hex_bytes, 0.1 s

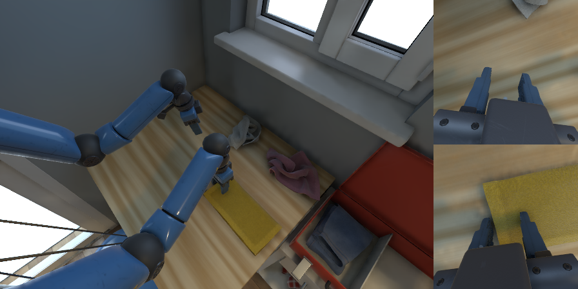R 7 692 330, 5 100 -6, 65 -8 -75, 43. L -80 593 530, 23 97 9, 20 4 -98, 43. Base. Camera 1472, 0 80 60, 100 1 0

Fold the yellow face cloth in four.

8087FF8087E07F5801A418008008008008008008AB800800800
